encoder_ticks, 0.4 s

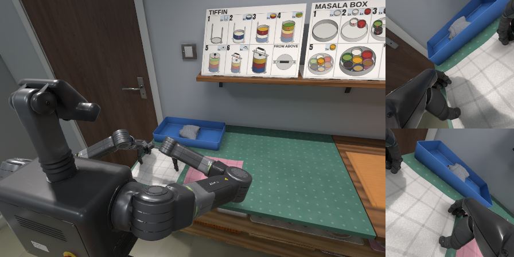R joints 67 33 -74 113 30 -88 73, 499 -86 795, 1 0 -100, 100 -1 1, 65, tips 15 7 124, 21 87 126, 4 87 125, -13 87 122, -28 89 109. L joints 50 31 -52 114 24 -91 56, 501 117 795, 1 0 -100, -100 1 -1, 65, tips 15 -7 124, 21 -87 126, 4 -87 125, -12 -87 122, -28 -90 109. Torso joints 216. Base. Camera -196 -424 1509, 78 29 -55, 30 -95 -7
2806,2421,1210,3330,2393,1049,2882,65,15,7,124,21,87,126,4,87,125,-13,87,122,-28,89,109,2618,2406,1451,3347,2317,1007,2682,65,15,-7,124,21,-87,126,4,-87,125,-12,-87,122,-28,-90,109,216,0,0,2048

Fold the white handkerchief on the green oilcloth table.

2804,2420,1210,3327,2394,1047,2884,49,15,13,125,21,83,126,3,82,126,-13,82,122,-28,84,109,2618,2406,1450,3345,2318,1009,2682,59,15,-12,124,21,-83,126,4,-81,125,-12,-82,122,-28,-86,109,216,0,0,2048
